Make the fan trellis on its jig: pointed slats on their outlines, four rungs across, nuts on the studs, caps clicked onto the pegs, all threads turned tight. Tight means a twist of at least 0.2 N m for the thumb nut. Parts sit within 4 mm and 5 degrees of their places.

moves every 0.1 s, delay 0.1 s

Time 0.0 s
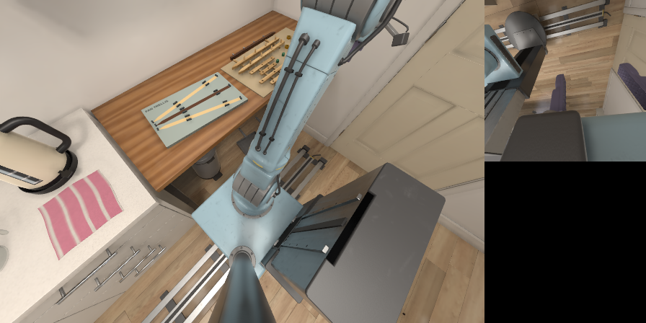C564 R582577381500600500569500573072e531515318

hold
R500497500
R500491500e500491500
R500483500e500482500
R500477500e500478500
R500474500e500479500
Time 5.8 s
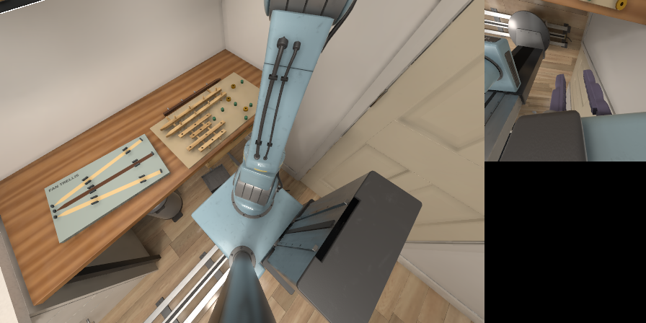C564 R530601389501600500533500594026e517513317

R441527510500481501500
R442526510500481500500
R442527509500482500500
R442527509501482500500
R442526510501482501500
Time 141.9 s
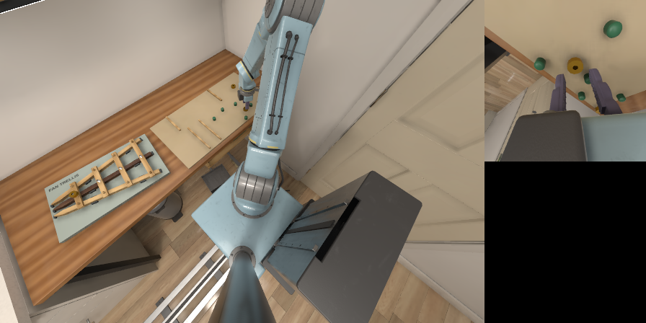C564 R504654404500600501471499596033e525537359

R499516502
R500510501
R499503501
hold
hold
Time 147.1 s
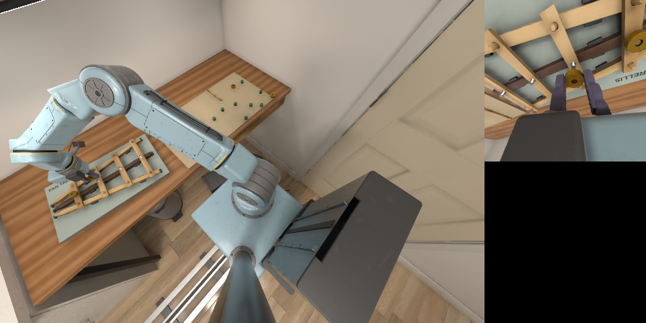C564 R356646306500600500410500457025e428561327

hold
R500501500
R500504500
R499506500
R499506500
R499505499
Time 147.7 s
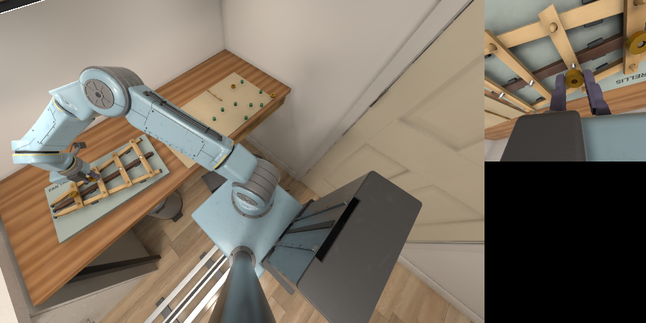C564 R356648306500600500410500457025e427562327

R500505499
R500505500
R500506500
R500506500
R500506500
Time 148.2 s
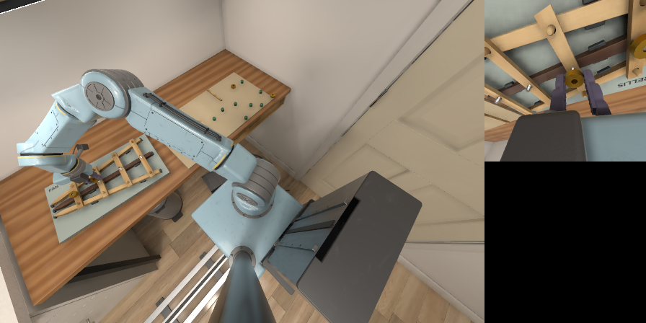C564 R356651306500600500410500457025e426564327

R500505500
hold
hold
R500501497500521500500
R501501495500543500500
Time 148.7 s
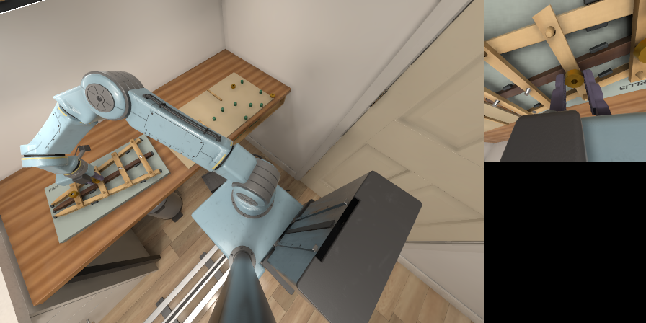C564 R356652306500600500408500460025e426565327

R500501494500551500500e499490483
R499501494500550500500
R498500494500552500500
R497500495500552500500
R496500495500553500500
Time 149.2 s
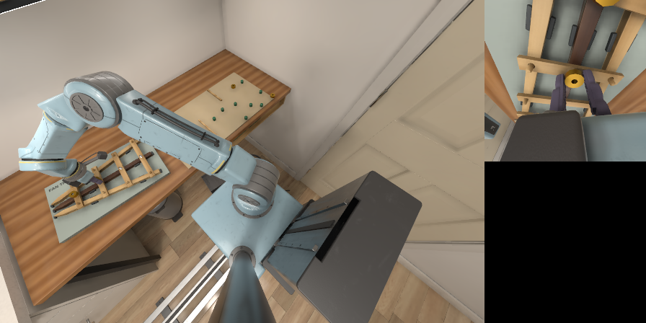C564 R355652303500600500416500553025e425561319

R495500496500554500500
R494500497500556500500
R494500498500556500500
R493500500500556500500
R494500501500556500500
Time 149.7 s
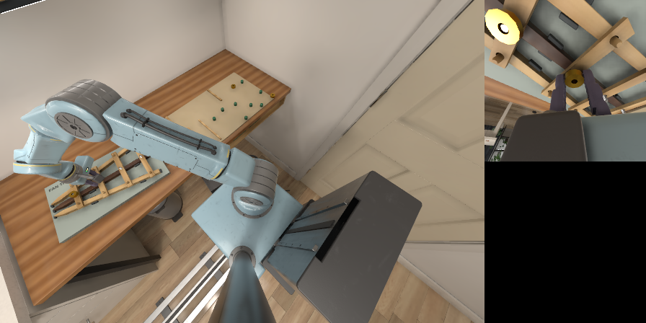C564 R353652301500600500504500600025e423560310

R494500502500557500500
R494500503499559500500
R495500504499559500500
R497500505500558500500
R498500506500558500500
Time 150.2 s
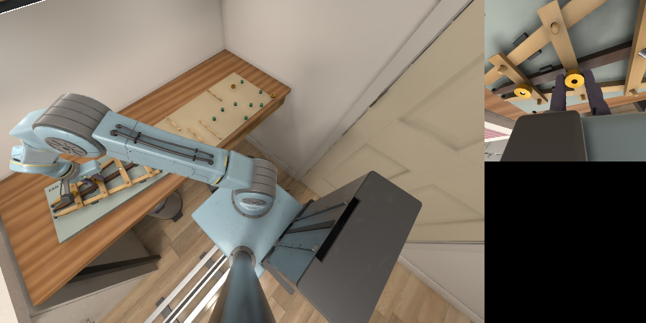C564 R350653303500600500591500541025e421561301

R499500506499558500500e499501491
R500500506499558500500
R502500505499559500500
R503500504500559500500
R504500503500558500500
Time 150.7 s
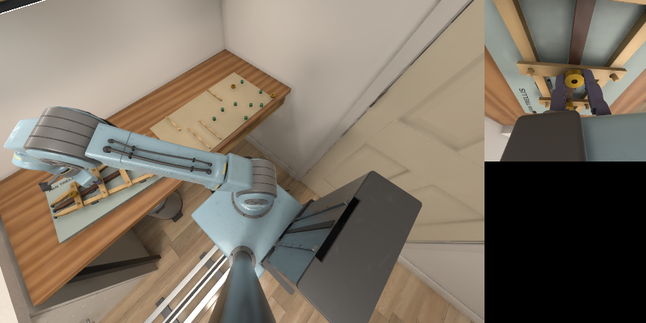C564 R350653307500600500576500436025e420561294

R504500502499551500500
R503500500499535500500
R501499500500522500500
R501499499500518500500
R501500499500517501500
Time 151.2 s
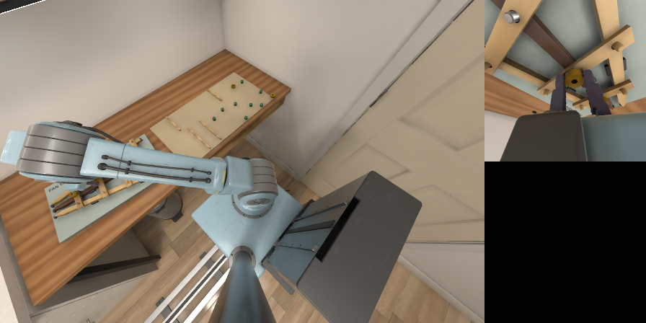C564 R352653308500600500514500401025e420561287

R501500499500516501500
R501499499499513500500
R500499499499507500500
hold
hold
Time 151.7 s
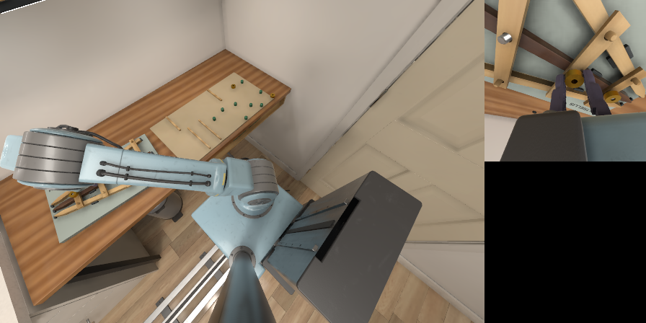C564 R353653308500600500492500400025e420561284

R500500500500500500500
hold
hold
hold
R500500500500500500500
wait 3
R500500500500500500510
R500500500500500500506
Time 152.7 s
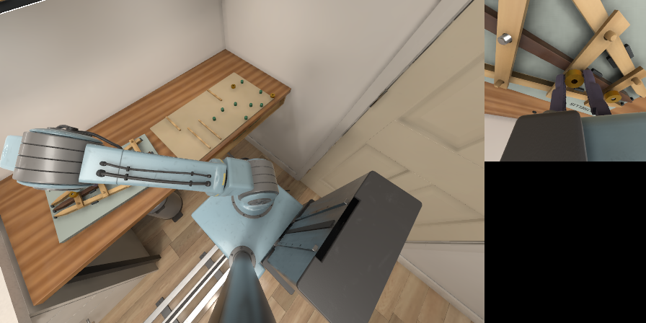C564 R353653308500600500491500400025e420561284

hold
hold
hold
R500500501500497500500
R499499502500492500500
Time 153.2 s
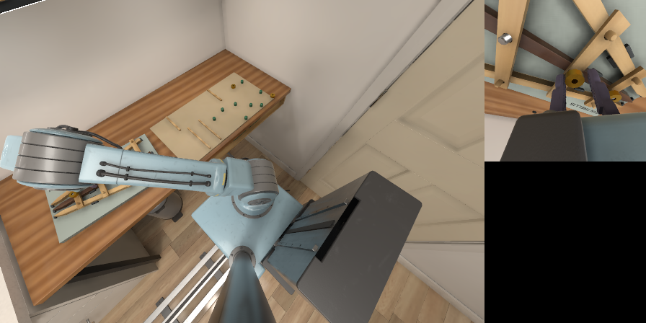C564 R353653308500600500491500400031e420561284

R496499502500476500500
R494500500500459500500
R494500498500449500500
R494500496500444500500
R494500495500442500500
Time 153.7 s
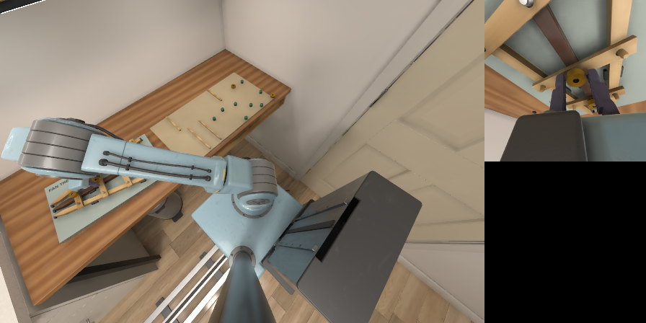C564 R351653308500600500546500411031e420561289

R495500494500442500500
R497500493500443500500
R499500493500443500500
R500500493500443500500
R502500492500442500500
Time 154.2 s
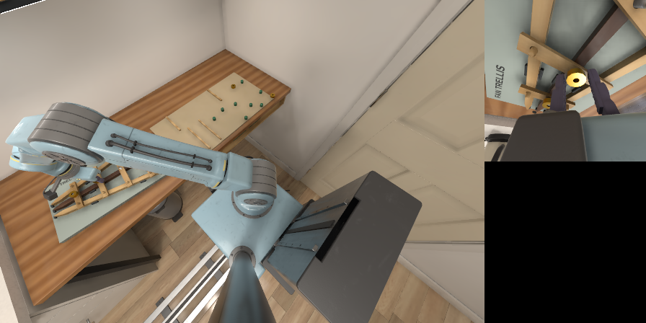C564 R349653305500600500600500501031e420562297

R504500493500443500500
R505500494500442500500
R506500496500441501500
R507500497500443501500
R508500498501443500500
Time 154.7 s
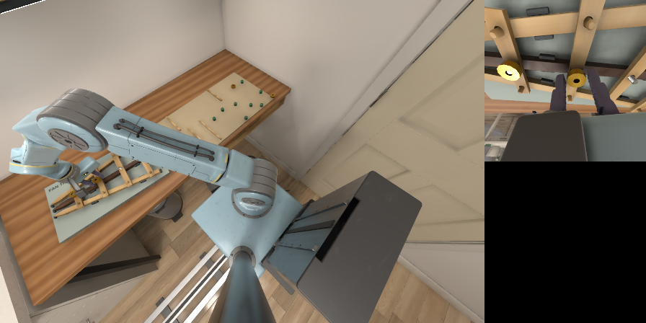C564 R351652301499600499543501590031e422560305

R508501500501443500500e505499519
R507501501500443500500
R507500504500444500500
R506500504500447500500
R505500505500446500500
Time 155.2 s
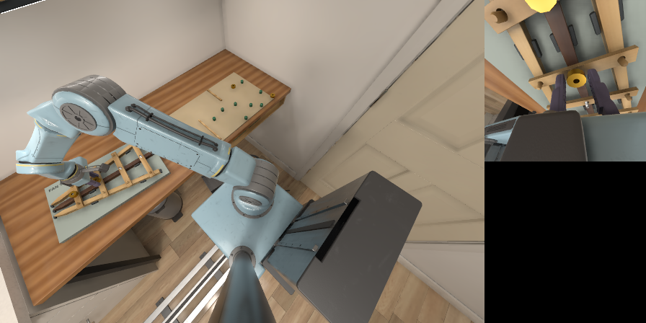C564 R355652301500600500441500581031e424560314

R504501507500448500500
R502500507500449500500
R501500506500449500500e503508520
R500500506500450500500e502510519
R499501506500459500500
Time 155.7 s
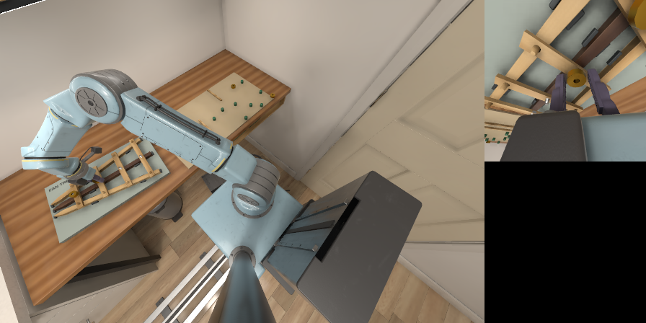C564 R357652305500600500400500494031e426562324

R497500502500478500500
R497500499500493500469
hold
R500500500
hold
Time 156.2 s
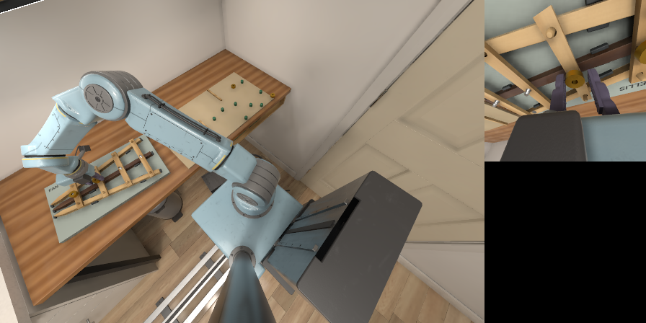C564 R356652306500600500410500456031e426564327

hold
hold
hold
hold
R500500499500508500500
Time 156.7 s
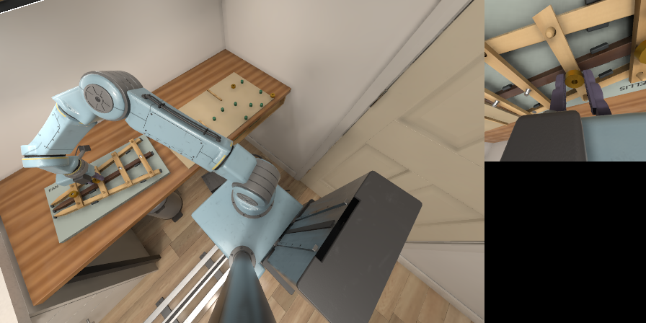C564 R356652306500600500410500456025e426564327

R501500497500528500500
R501501495500544500500e499491486
R500500495500550500500e498490481
R499500495500551500500e498492481
R498500495500551500500
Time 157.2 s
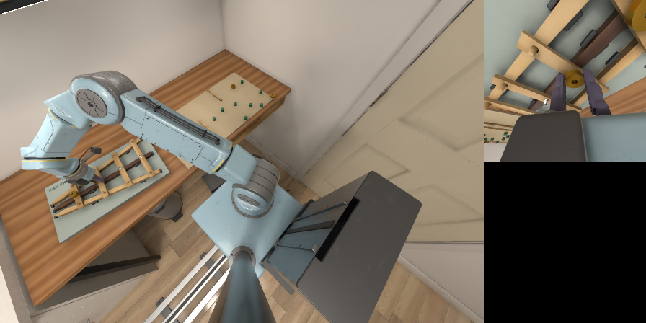C564 R356653304500600500401500513025e425562321

R497500495500552500500
R496500496500555500500
R495500496500556500500
R494500498500555500500
R494500499500556500500
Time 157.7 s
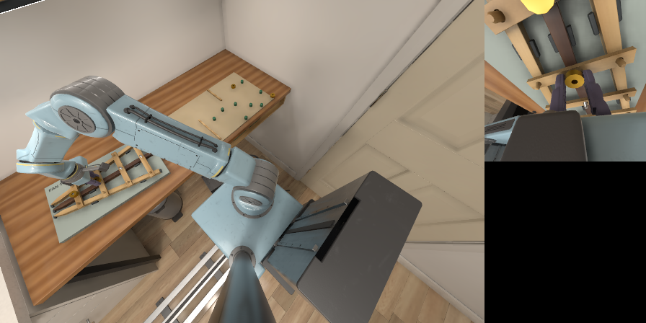C564 R354653302500600500458500591025e424559312

R494500500500556500500
R494500501500557500500
R494500503500558500500
R495500504500558500500
R496500505500558500500
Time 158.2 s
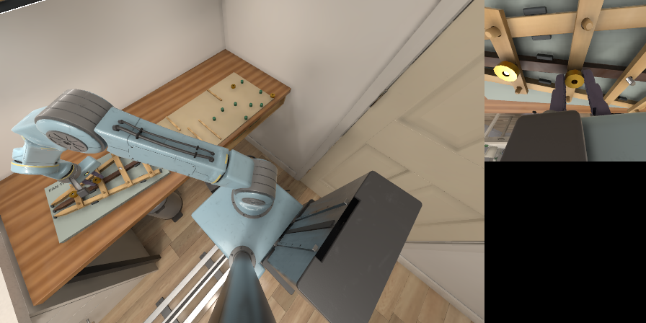C564 R351653302500600500561500579025e421560302

R497500506500559500500
R499500506500558500500
R500500506500558500500
R501500506499559500500
R503499505499559500500
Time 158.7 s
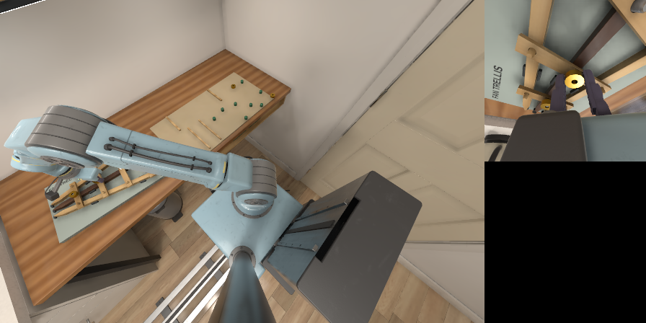C564 R350653305500600500598500480025e420562294

R504499504500559500500e500499487
R504500503500558500500
R505500502500556500500
R505499501500552500500
R503499500500537500500
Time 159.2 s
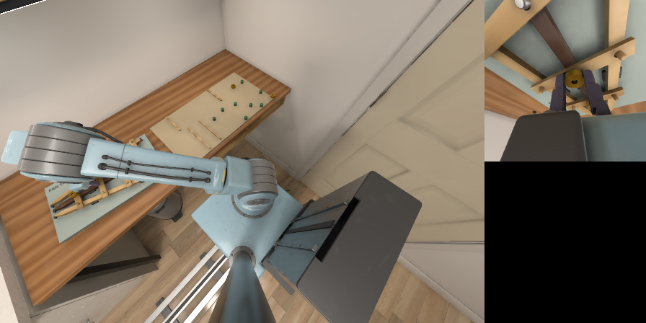C564 R352653308500600500526500403025e420562286

R501499500500516501500
hold
hold
R499500500500499500510
R499500500500499500506
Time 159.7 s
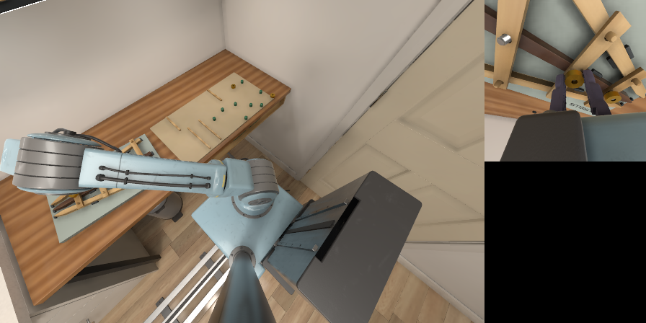C564 R353653308500600500492500400025e420562282

hold
R500500499
R500500500
R500500501500497500500
R500500502500490500500
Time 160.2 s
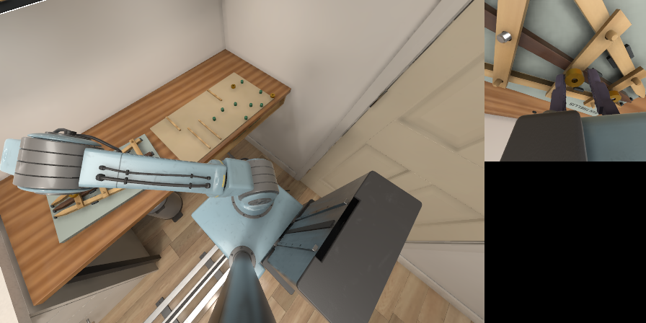C564 R353653308500600500493500400031e420562282

R497500502500473500500
R494500500500457500500
R493500498500448500500
R494500496500443500500
R495500495500442500500
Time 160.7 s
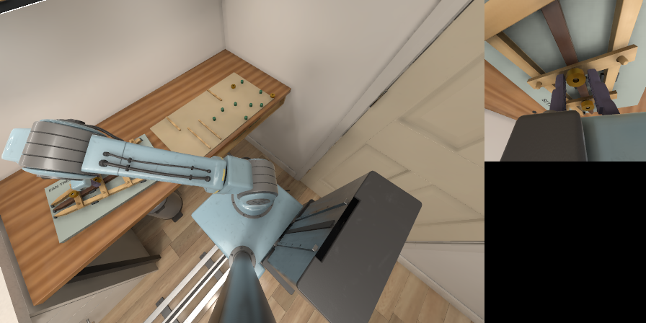C564 R351653308500600500559500419031e420562288

R495500494500442500500
R497500493500443500500
R499500493500442500500
R501499493500442501500
R502500493500443501500
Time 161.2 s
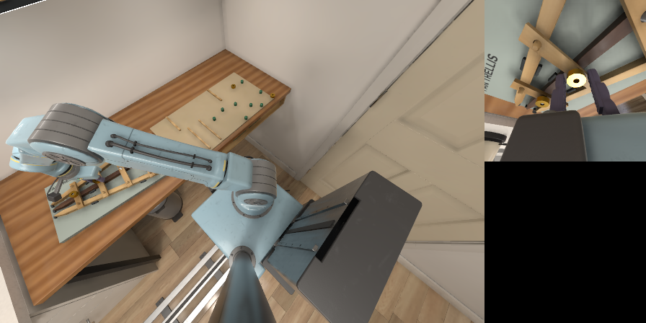C564 R349653304500600499599500517031e420562296

R504500493501442500500
R505500494501442500500
R507500495500442500500
R508501497500442500500
R508501499500442500500
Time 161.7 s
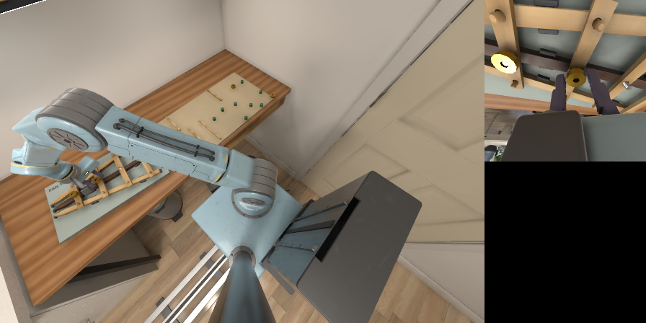C564 R352653301500600499530501595031e422560304

R508500500500442500500
R507500502500444500500e505500521
R507500503500445500500
R505500505500447501500
R504500505500448501500
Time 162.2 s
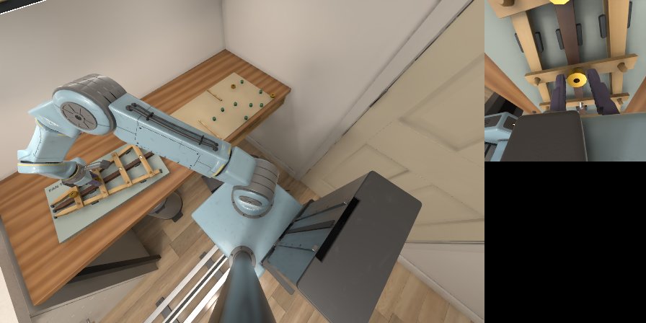C564 R356653302500600499429500571031e424559314

R503500507500448500500
R502501507500449500500
R501501507500450500500
R500500507500451500500
R499500505500462500500
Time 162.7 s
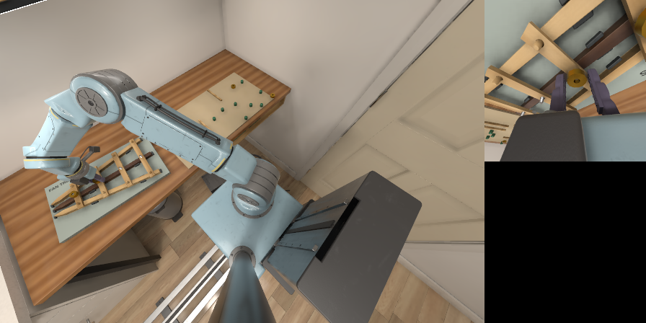C564 R357653305500600500402500481031e426561323

R498500501500482500500
R497500499500495500469
hold
R500500500
hold
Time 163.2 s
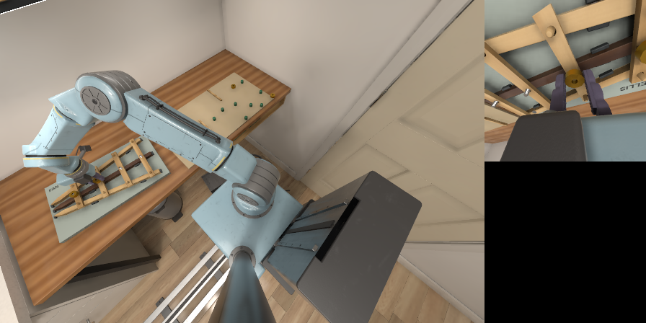C564 R356653306500600500410500456026e426563325

hold
hold
R501500499500512500500
R501500496500532500500
R501500495500546500500
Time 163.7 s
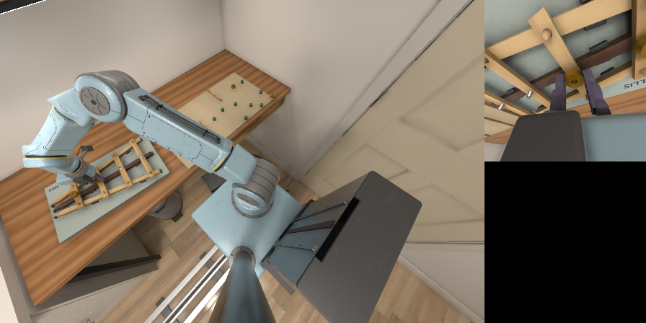C564 R356653305500600500405500470025e426563324

R500500494500550500500
R498500494500551500500e498496488
R497500495500551500500
R496500495500553500500
R495500496500554500500
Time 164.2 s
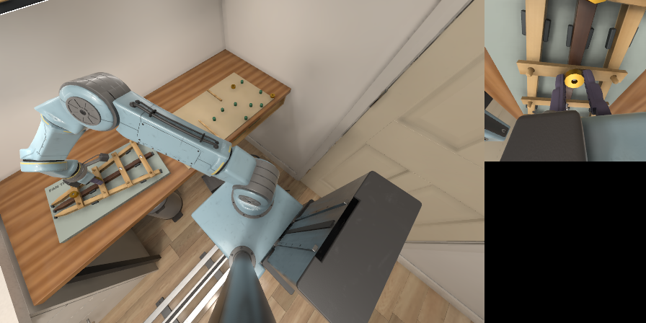C564 R355653303500600500421500562025e425560317

R495500497500555500500
R494500498500556500500
R494500499500555500500
R494500500499557500500
R494500502499558500500
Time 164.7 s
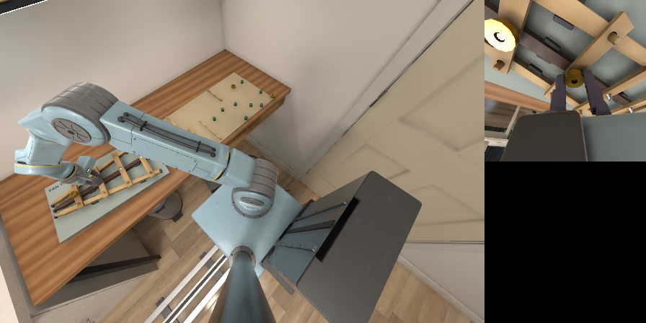C564 R352653301500600500515500599025e423560308

R495500503500558500500
R495500504500559500500
R496500505499558500500
R497500506499558500500
R499500506500558500500
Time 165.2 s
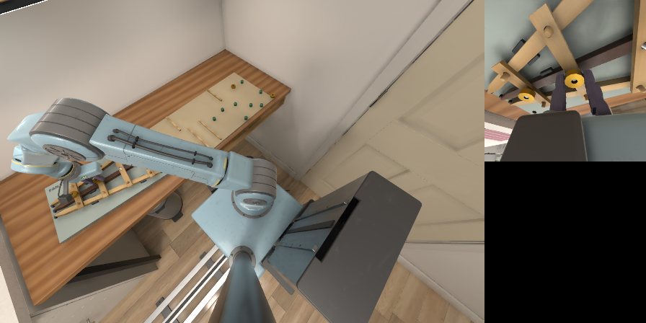C564 R350653304500600500595500531025e420561299

R501500507500559500500
R502500506499558500500e500500490
R503500505499557500500e500500489
R504499505500559500500e500500485
R505499504500559500500
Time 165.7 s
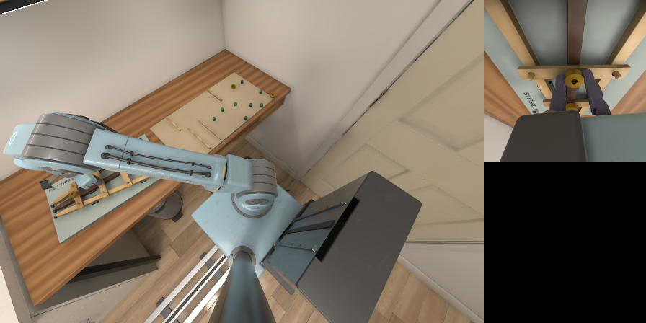C564 R351653307500600500570500428025e420562291

R506500502500556500500
R506500501500551500500
R504499500500534500500
hold
hold
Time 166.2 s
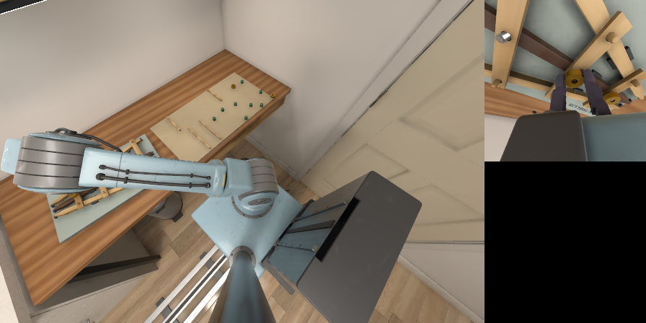C564 R353653308500600500492500400025e420562282

R500499500500500500500
hold
R500499500500500500510
R500499500500500500506
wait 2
R500501500500499500500
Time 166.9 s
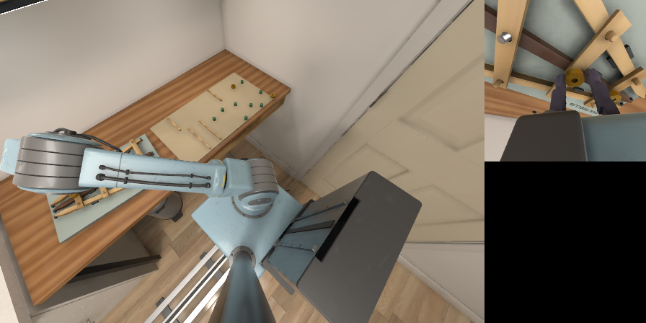C564 R353653308500600500492500400031e420562282

R500500502500496500500
R499500502500487500500
R496500501500470500500
R494500499500455500500
R493500498500447500500
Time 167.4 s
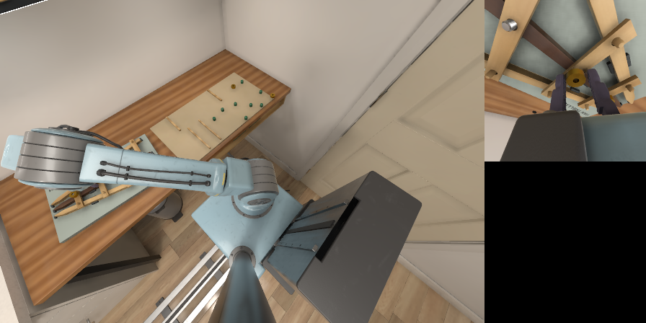C564 R352653308500600500516500401031e420562285

R494500496500444500500
R495500495500442500500
R496500494500443500500
R497500493500442500500
R499500492500442500500
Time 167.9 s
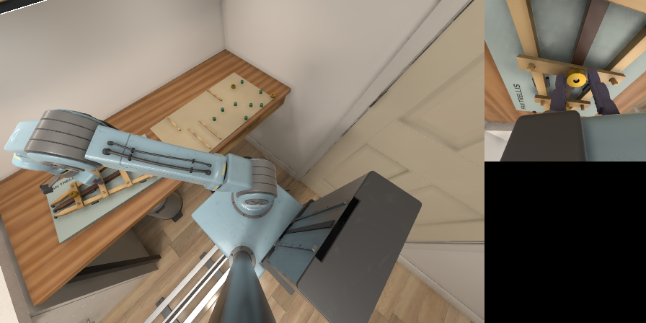C564 R349653306500600499594500466031e420562294

R501500492501443501500
R503500493501443501500
R504500493500443500500
R505500495500442500500
R507500496500442500500
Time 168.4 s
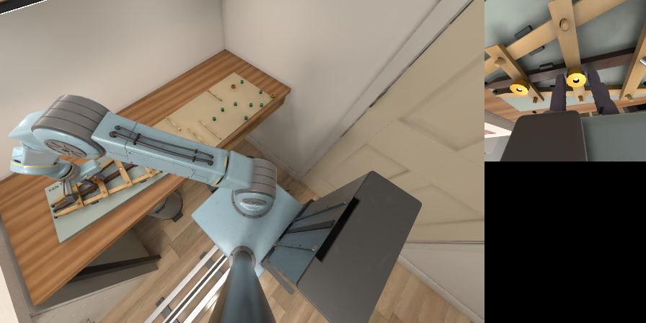C564 R350653302499600500573501569031e421561301

R508500497501442500500
R508500499501442500500e504499519
R508501500500442500500
R507501503500443500500
R506500504500445500500
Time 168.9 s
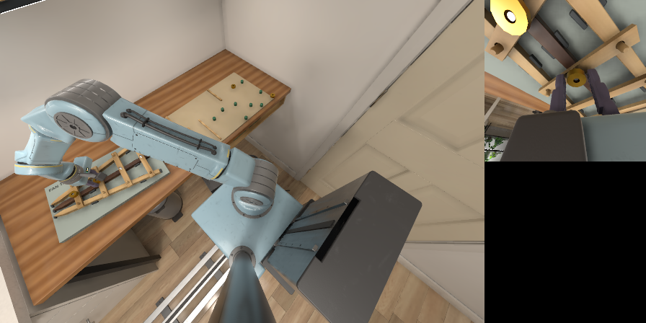C564 R354653301499600500471500596031e423559311

R506500505500447500500
R505501506500448500500
R503500506500449500500
R501500506500449500500
R500500507500449500500
